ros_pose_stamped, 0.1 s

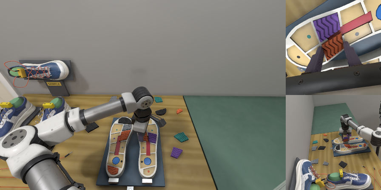R 572 -177 853, 1 -1 -100, -77 64 -1, 45. Base. Camera 246 -34 1368, 72 -32 -62, -40 -91 0
pose: {position: {x: 0.5723, y: -0.1771, z: 0.8529}, orientation: {x: -0.426, y: 0.905, z: -0.005, w: 0.001}}
gripper: {position: 0.0452}
base: {forward: 0.0000, left: 0.0000, turn_left: 0.000}

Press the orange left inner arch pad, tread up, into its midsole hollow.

pose: {position: {x: 0.5724, y: -0.1771, z: 0.8429}, orientation: {x: -0.426, y: 0.905, z: -0.002, w: 0.000}}
gripper: {position: 0.0355}
base: {forward: 0.0000, left: 0.0003, turn_left: 0.000}
